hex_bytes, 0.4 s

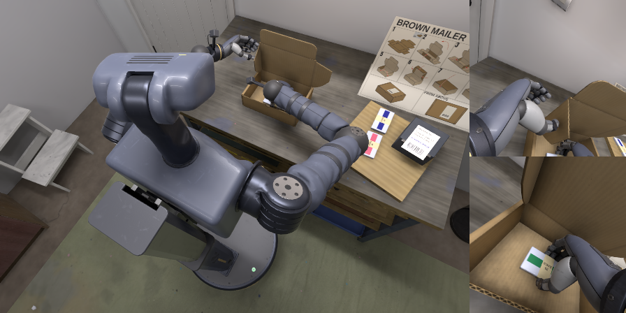R 85 905 689, -7 100 5, 51 -1 86, 50, tips 15 9 124, 21 74 125, 4 74 124, -12 75 122, -28 90 109. L -1 742 808, 90 40 -17, -18 0 -98, 49, tips 14 -14 125, 21 -78 125, 4 -78 125, -12 -79 121, -27 -80 109. Base. Camera 1722, -10 90 42, 99 11 0

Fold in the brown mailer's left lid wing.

800800800800800800A228008008008008008008008008008008008008008008008407EF85157284494874380A7F17FC800800800800800800800800800800800800800800800
